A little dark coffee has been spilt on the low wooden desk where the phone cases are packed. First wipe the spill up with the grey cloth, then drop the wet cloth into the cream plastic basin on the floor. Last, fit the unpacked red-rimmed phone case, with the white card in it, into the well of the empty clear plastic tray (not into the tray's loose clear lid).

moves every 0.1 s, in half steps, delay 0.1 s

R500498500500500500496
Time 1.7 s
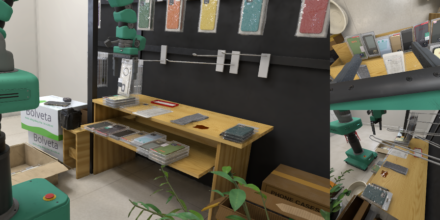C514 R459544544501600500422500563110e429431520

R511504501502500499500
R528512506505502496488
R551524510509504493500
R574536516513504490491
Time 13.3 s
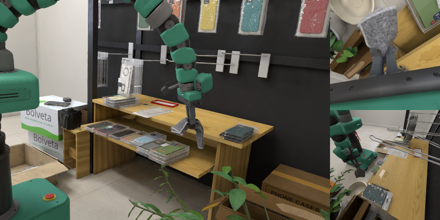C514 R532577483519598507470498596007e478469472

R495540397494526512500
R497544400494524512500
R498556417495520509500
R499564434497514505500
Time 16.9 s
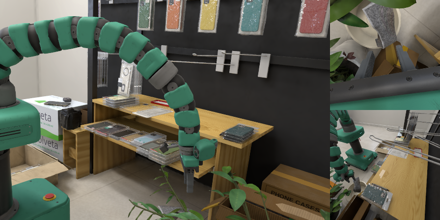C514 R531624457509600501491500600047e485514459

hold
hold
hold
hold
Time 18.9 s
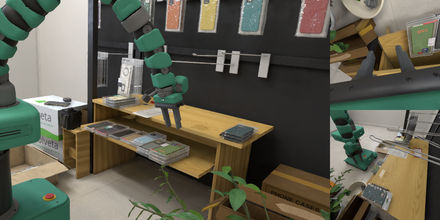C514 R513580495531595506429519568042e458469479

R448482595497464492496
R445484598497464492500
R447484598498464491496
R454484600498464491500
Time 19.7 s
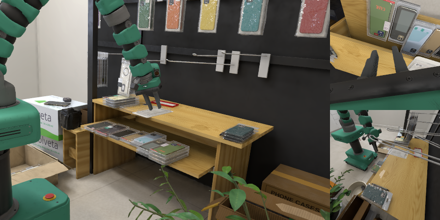C514 R495574539538591518409534521028e441465508

R493498607497464490497
R503502613497464490500
R509506611497464490500
R514508611498462488500
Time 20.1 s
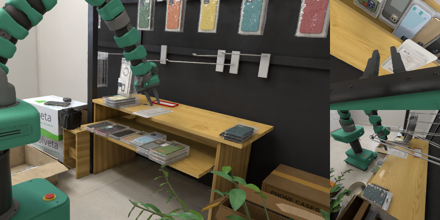C514 R495575562539589525409541495025e441470520

R517508612498462488496
R520510612498464488500
R520508612498464488497
R520510609497464487500
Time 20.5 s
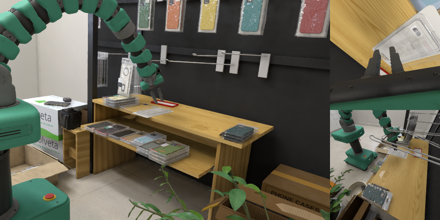C514 R500577586537587533417547470018e444481530

R522512608499466486500
R522514605496466485500
R524512601496466485500
R521518591497466487500
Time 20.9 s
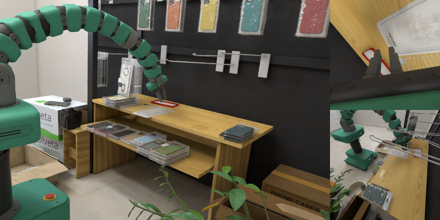C514 R505579609534585539432552448018e443495547

R521520575500468487497
R521522568500470487500
R519524559500470490500
R515522544499476493500e530566509
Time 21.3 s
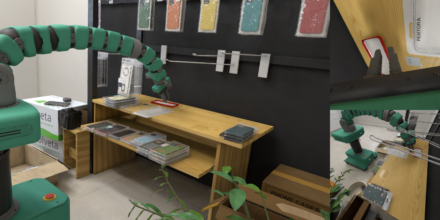C514 R510584624531584545450554433015e447512555

R508516529501484494500e522548503
R502506516503490498500
hold
hold
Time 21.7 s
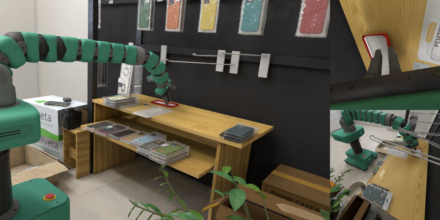C514 R511587628529583547456555429015e450520555

hold
hold
R498500497497498500500
R493504495494494502500
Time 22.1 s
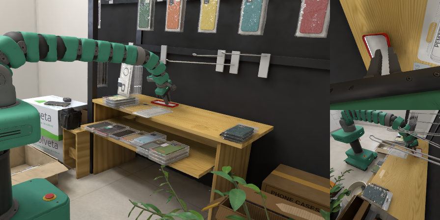C514 R511587628529584547457555429015e450519555

R493506495
R499508498
R500508500
R502508499
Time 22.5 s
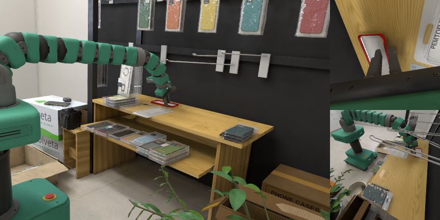C514 R510589628527585546458553427015e451522555

R500504497
R499504498
hold
R500496500
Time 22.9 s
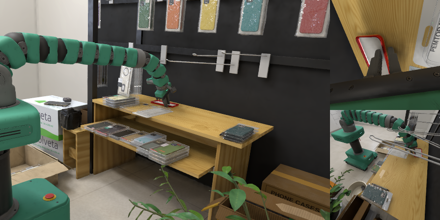C514 R510590628527585546458553427014e451522555

hold
hold
R499498498
hold
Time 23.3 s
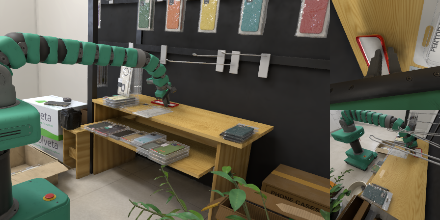C514 R510590628527585546458553427014e451522555

hold
R499500498
R499504498500500500486
hold
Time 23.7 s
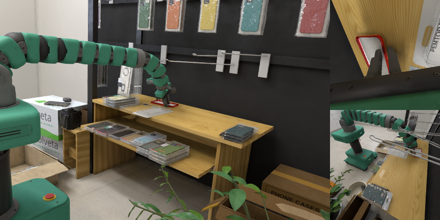C514 R510590628527584546458554427014e451522555

hold
R500504500
R500504500
R500496500
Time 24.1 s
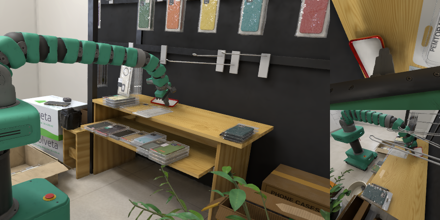C514 R510590628527584546458554427000e451522555

R500484500
R500466500
R500456500
R500470500
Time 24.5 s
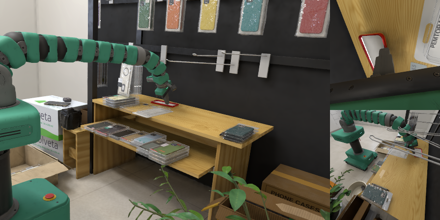C514 R510585628527584546458554427000e450518555

R500488500
hold
hold
R499502508504500499500
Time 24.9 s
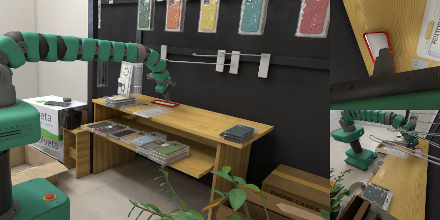C514 R510584628527585546458553427000e450517555

R498506517509498495500
R497508522511498494500
R499506521511498494500
R501512517509500495500
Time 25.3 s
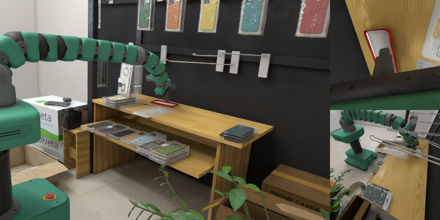C514 R510586632529580552461560430000e450519555

R500516510508500497500
R499518506
R500514500
R497508487498502501500
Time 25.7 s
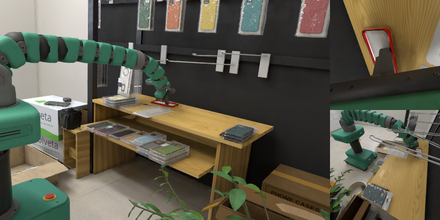C514 R510591634530578554461562432000e450523555

R496500472495506504500
R495498465492506503500
R495498465492506503500
R495498465492506503500
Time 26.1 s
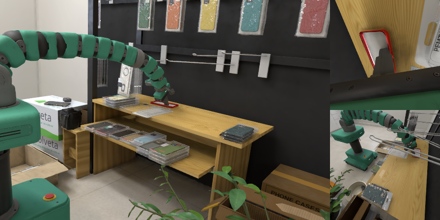C514 R509591627531581550457559431000e450516554

R496496470492506503500
R496488482492504506500
R498478494491500507510
R496478495489500506507
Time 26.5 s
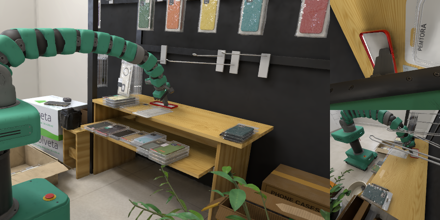C514 R509589623529585544453553429009e450513553

R494484492489500506503
R490490490488500507500
R488494489488500507510
R491492492492500506500
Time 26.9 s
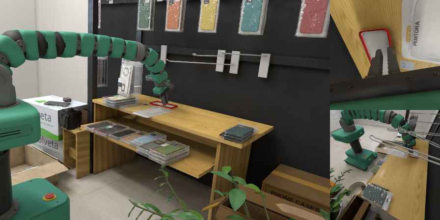C514 R507587621525590537451544425015e449514555

R491494489494500505500
hold
R497496500498500501500
hold
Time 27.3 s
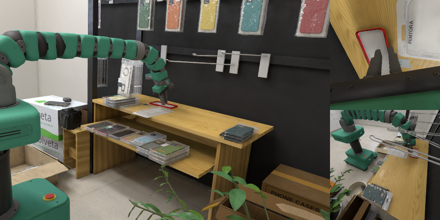C514 R506587620522591534450541424015e449514555

hold
hold
R494500499498500501500
R490502500497500502500
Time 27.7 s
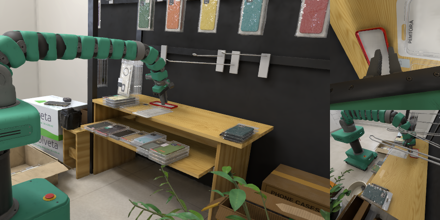C514 R505587620522592534449540424015e449515555

R490502503497502502500
R493504501
R494508499497500500500
R499506498
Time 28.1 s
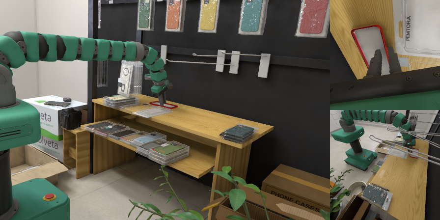C514 R504588620521593532448538423015e449517557

R500508500
R500504500
R500504500
R500500500
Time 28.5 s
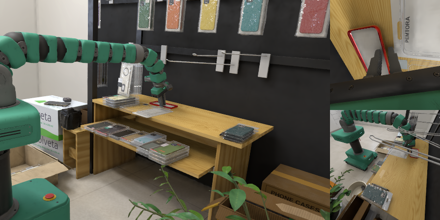C514 R504591620521593531449538423015e449519557

R500500500
R500500500
hold
R499496498
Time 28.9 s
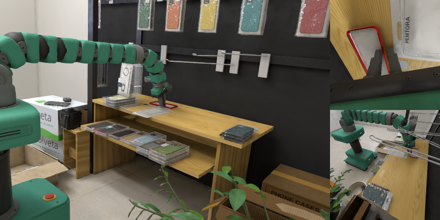C514 R504591621521593531449538423015e449519557

hold
hold
R500498500
hold
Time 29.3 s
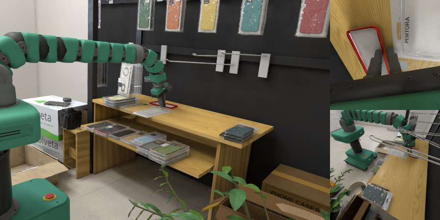C514 R504591620521593531449538423015e449519557

hold
R502500499
R502504499500500500485
hold
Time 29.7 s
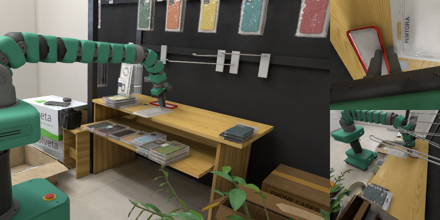C514 R504591620521593531448538423015e449520557

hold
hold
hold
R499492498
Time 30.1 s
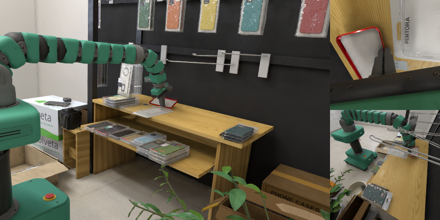C514 R504591620521593531448538423002e449520557

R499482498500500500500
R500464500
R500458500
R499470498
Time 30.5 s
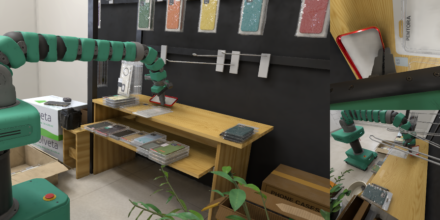C514 R504585621521593532448538423003e449515557

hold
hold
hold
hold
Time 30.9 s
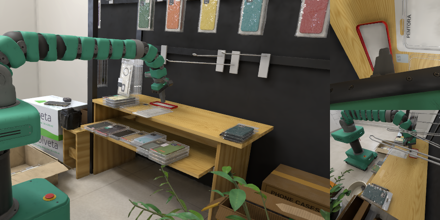C514 R504585620521593531448538423000e449514557

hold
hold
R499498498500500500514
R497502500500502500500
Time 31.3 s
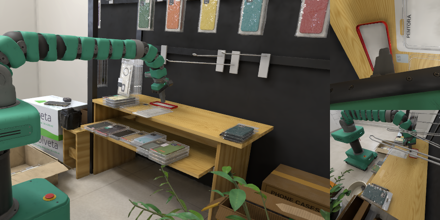C514 R504585620521593531448538423000e449514556

R496504498498504501500
R495506497
R496506498498502501500
R494506499498504501500
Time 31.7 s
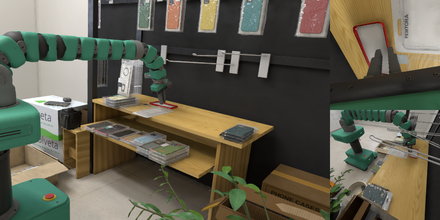C514 R503587620521593530446536424014e448516557

R494508499498504501500
R499504498
R502506499
R500506500
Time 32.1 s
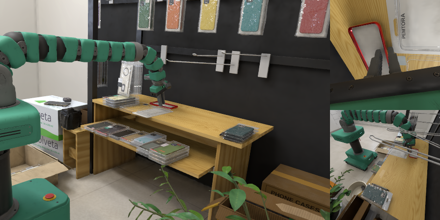C514 R502589620521594529445535425014e448518558

R498506501
R500502500
R500500500
R500500500
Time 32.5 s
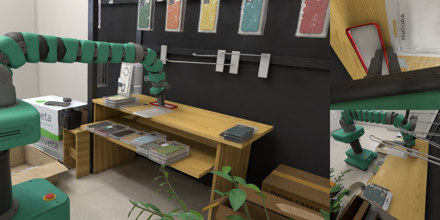C514 R502591620521594529445535425014e448519558

R500502500
hold
R499502498
R499496498
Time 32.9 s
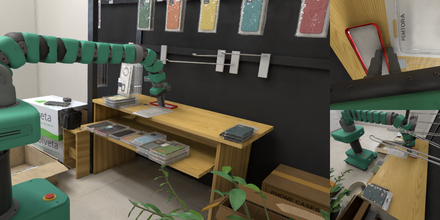C514 R502591620521593529445536425014e448519558

hold
hold
R500498500
hold
